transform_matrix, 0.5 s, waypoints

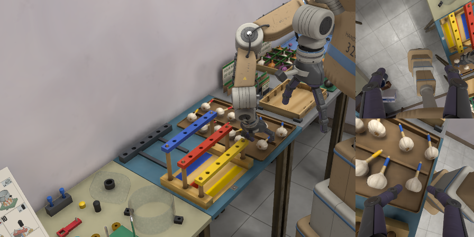R 264 -285 59, -47 -23 -85, -67 72 17, 52, tips 0 -35 146, 0 34 147. L 399 92 430, 0 0 -100, 0 -100 0, 126, tips 0 75 146, 0 -74 147. Base. Camera 989 771 994, -29 -79 -54, -91 40 -8
right matrix: -0.572 -0.674 -0.466 0.264 -0.655 0.718 -0.234 -0.285 0.493 0.172 -0.853 0.059; gripper: 0.052; thumb: 0.000 -0.035 0.146; index: 0.000 0.034 0.147
left matrix: 1.000 0.000 -0.002 0.399 0.000 -1.000 0.001 0.092 -0.002 -0.001 -1.000 0.430; gripper: 0.126; thumb: 0.000 0.075 0.146; index: 0.000 -0.074 0.147
base: 0.000 0.000 0.000

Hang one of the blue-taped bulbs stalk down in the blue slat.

right matrix: -0.572 -0.675 -0.466 0.256 -0.656 0.718 -0.234 -0.290 0.493 0.172 -0.853 0.029; gripper: 0.038; thumb: 0.000 -0.027 0.146; index: 0.000 0.026 0.147
left matrix: 1.000 0.000 -0.002 0.399 0.000 -1.000 0.002 0.092 -0.002 -0.002 -1.000 0.430
